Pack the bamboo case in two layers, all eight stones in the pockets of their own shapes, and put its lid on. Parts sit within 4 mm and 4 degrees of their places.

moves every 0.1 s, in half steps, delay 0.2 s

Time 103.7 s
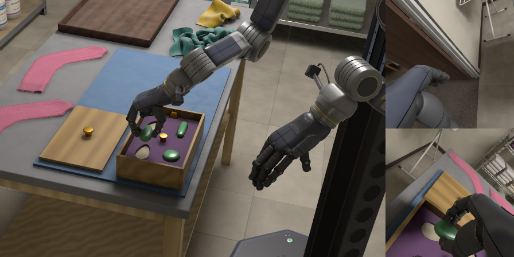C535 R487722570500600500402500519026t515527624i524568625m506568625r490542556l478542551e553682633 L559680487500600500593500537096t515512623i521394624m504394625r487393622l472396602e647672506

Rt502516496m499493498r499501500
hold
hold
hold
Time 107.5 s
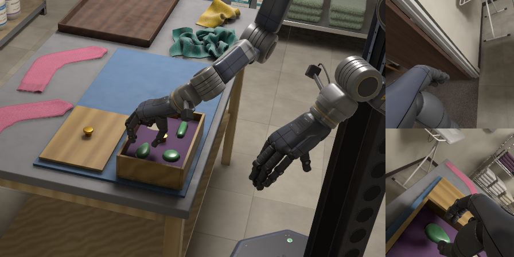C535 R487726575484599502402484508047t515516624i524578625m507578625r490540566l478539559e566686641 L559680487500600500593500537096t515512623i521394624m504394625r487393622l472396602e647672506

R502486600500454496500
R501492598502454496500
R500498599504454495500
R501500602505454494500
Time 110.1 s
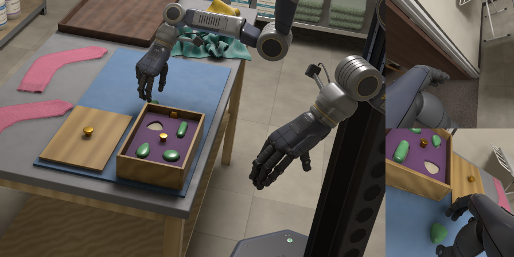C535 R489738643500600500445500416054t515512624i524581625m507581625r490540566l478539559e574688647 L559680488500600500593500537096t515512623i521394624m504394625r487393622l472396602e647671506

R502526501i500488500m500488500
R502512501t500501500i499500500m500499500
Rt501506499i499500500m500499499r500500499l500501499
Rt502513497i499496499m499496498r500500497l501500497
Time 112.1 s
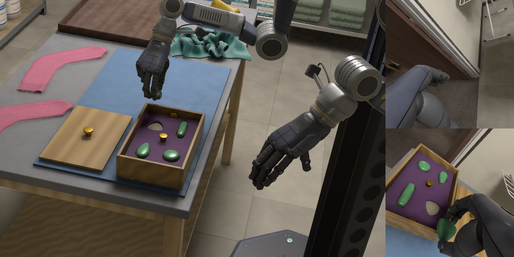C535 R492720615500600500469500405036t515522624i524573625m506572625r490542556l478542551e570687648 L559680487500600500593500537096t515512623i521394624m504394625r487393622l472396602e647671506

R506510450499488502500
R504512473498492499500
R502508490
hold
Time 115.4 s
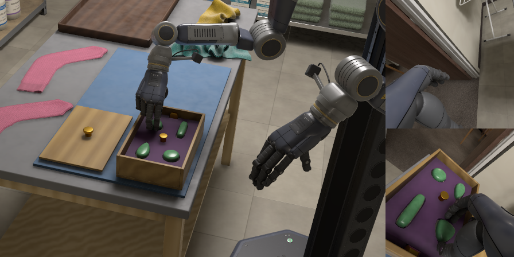C535 R493733603500600500482500402043t515517625i524576625m506576626r490540566l478540559e568687647 L559680487500600500593500537096t515512623i521394624m504394625r487393622l472396602e647671506

Rt500504499m500498499
Rt501508498i499497499m500497498r500500498l501500498
R501500503500496500500m500497499r500500497
R501500503500492500500t501508498i499496499m500496499l501500497
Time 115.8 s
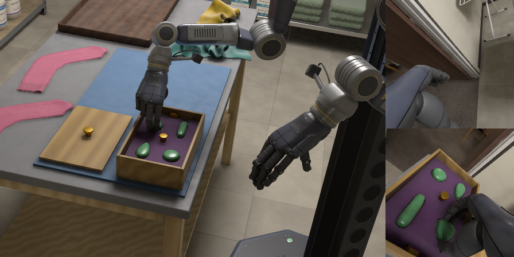C535 R493733602500600500482500402035t515522624i524572625m506571625r490540565l478540559e568687647 L559680487500600500593500537096t515512623i521394624m504394625r487393622l472396602e647671506

R501500503500490500500t500507499r500500497
R502502501500490500500r500500497l500500498
R502502501500492500500l500501498
R502502501500492500500t500504500i500497500m500498500
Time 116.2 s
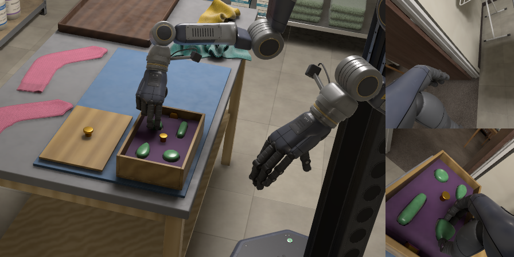C535 R493733603500600500489500401031t515524624i523571625m506570625r490540562l479540556e566686648 L559680487500600500593500537096t515512623i521394624m504394625r487393622l472396602e647671506

Rt500501500i500499500m500499500r500500501l500500501
Rt500499500i500501500m500501500
R501502503t500498500i500503500m500503500
Rt500497500i500504500m500504500
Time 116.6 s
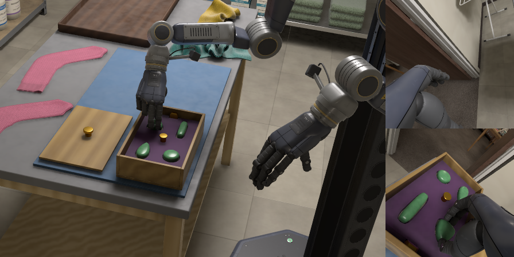C535 R493733602500600500492500400033t515523624i523571625m506570625r490540561l478540555e565686648 L559680487500600500593500537096t515512623i521394624m504394625r487393622l472396602e647671506

Rt500496500i500504500m500504500
hold
Ri500501500
Rt500499500m500502500r500500502l500500501
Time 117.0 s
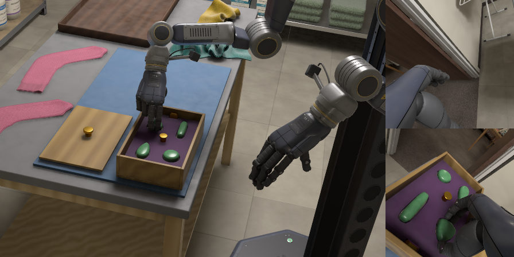C535 R493733603500600500492500400041t515519624i523576625m506575625r490540562l478540556e565686648 L559680487500600500593500537096t515512623i521394624m504394625r487393622l472396602e647672506

Rt500499500l501499502
Rt500499500r500500502l501499503
Rt500499500r500500502
Rt500499500r500500502
Rl500500501
hold
R502496501
R499482502
R493466501500504500500
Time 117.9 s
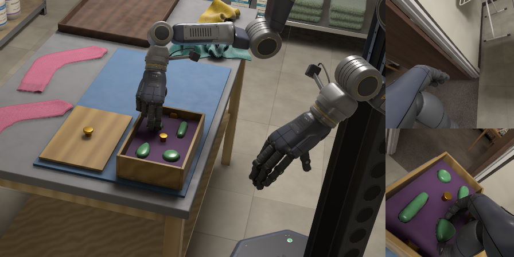C535 R493733603500600500492500400043t515518624i523576625m506576625r490540566l479539559e565686648 L559680487500600500593500537096t515512623i521394624m504394625r487393622l472396602e647671506

R477452498500516500500t500505500i500498500m500498500
R457446493500526500500t500502500
R432454490500540500500t500504500
R410468489500552500500t500499500
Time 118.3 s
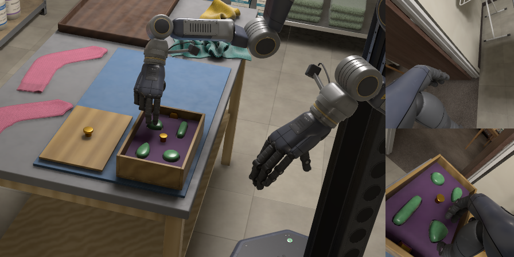C535 R489725602500600500484500401040t515520624i523575625m506575625r490540566l479539559e561685648 L559680487500600500593500537096t515512623i521394624m504394625r487393622l472396602e647671506

R404484489498556499500
R404496489499556502500
R404508489501558503500
R407516488499556502500
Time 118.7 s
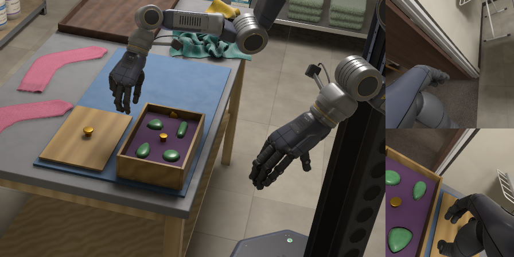C535 R469720599501600500448500414039t515520624i523574625m506574625r490540566l479539559e551682646 L559680487500600500593500537096t515512623i521394624m504394625r487393622l472396602e647671506

R421528490499548502500
R437538493501538503500
R464540497501524503500
R487532500
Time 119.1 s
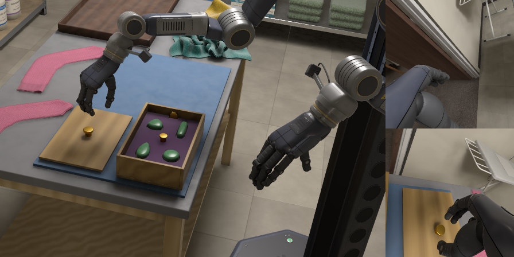C535 R450724597501600500420500440040t515519624i523574625m506574625r490540566l479539559e541676641 L559680487500600500593500537096t515512623i521394624m504394625r487393622l472396602e647672506

R499520502500502500500
R501506503500502500500
hold
hold
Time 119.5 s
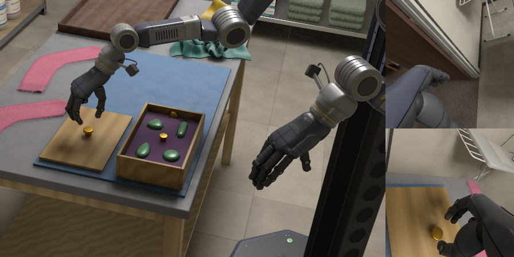C535 R447730596500600500416500446040t515519624i523574625m506574625r490540566l479539559e540676640 L559680487500600500593500537096t515512623i521394624m504394625r487393622l472396602e647672506

hold
hold
R502512501
R502526501
R504538502
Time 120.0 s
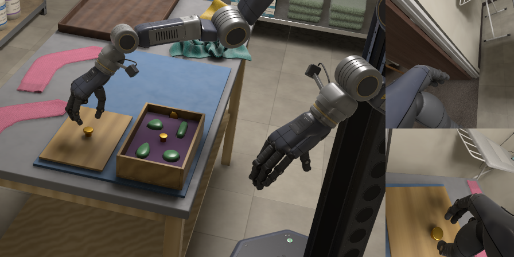C535 R447730596500600500416500447040t515519624i523574625m506574625r490540566l479539559e540676640 L559680487500600500593500537096t515512623i521394624m504394625r487393622l472396602e647672506

R504544502t500504500i500496500m500497500
R502538501t500511500i500489500m500489500
R501524503t500511500i500489500m500489500
R501512503t500511500i500488500m500488500
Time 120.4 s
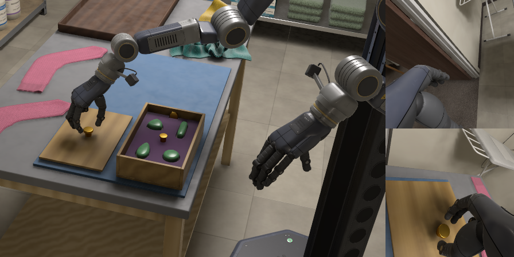C535 R447739596500600500416500446036t515521624i523572625m506573625r490540566l479539559e539675639 L559680487500600500593500537096t515512623i521394624m504394625r487393622l472396602e647672506

Rt500508500i501500500m500495500
Rt500498500i500502500m500495500
Rt500504498i499495499m500498499
Rt501513496i498489498m499493497r500500498l500501498
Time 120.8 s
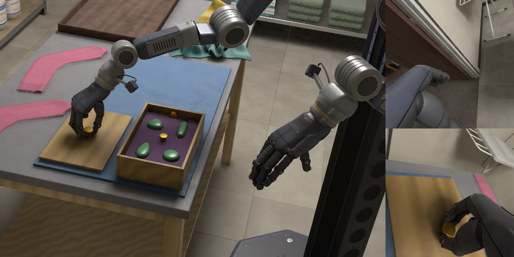C535 R447742596500600500416500446017t515531625i524564626m506562626r490540566l479539559e539675638 L559680487500600500593500537096t515512623i521394624m504394625r487393622l472396602e647672506

Rt502518494i499489497m499493496r500500497l501500497
R502496501l501500497
R502482501t502518494i499491497m500493497r500500497l501501497
R504464502t501519494i498490497r500500497l501500498
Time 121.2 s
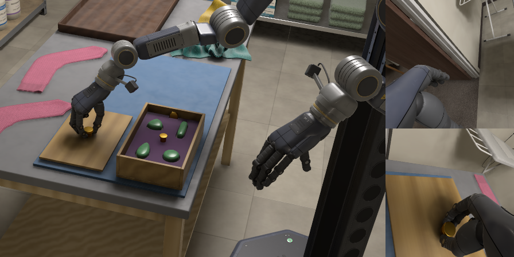C535 R447742596500600500416500446013t515531624i524561625m506559624r490540563l479539557e539675638 L559680487500600500593500537096t515512623i521394624m504394625r487393622l472396602e647672506

R508442502t502520493i497488496m500493497l500500498
R517426501t502521493i497487496m500492497r500500497l500500498
R529418500t502522492i497486495m500491496l500500498e519512516
R542422500r500501497l500501498
